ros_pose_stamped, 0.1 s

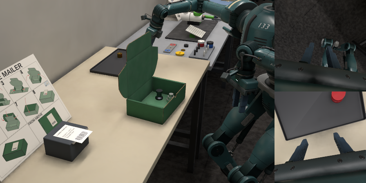R 437 -462 123, 26 -20 -94, -67 -75 -2, 71. L 333 276 143, 1 0 -100, -1 -100 0, 34. Base. Camera 973 1184 752, -25 -85 -46, -96 28 -1
right_pose: {position: {x: 0.4366, y: -0.4616, z: 0.1227}, orientation: {x: 0.921, y: -0.353, z: 0.160, w: 0.049}}
right_gripper: {position: 0.0712}
left_pose: {position: {x: 0.3326, y: 0.2758, z: 0.1431}, orientation: {x: -1.000, y: 0.004, z: -0.007, w: 0.002}}
left_gripper: {position: 0.0341}
base: {forward: 0.0000, left: 0.0000, turn_left: 0.000}

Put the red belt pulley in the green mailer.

right_pose: {position: {x: 0.4585, y: -0.5255, z: 0.1196}, orientation: {x: 0.918, y: -0.352, z: 0.173, w: 0.054}}
left_pose: {position: {x: 0.3327, y: 0.2755, z: 0.1428}, orientation: {x: -1.000, y: 0.004, z: -0.007, w: 0.002}}
base: {forward: 0.0000, left: -0.0001, turn_left: 0.000}
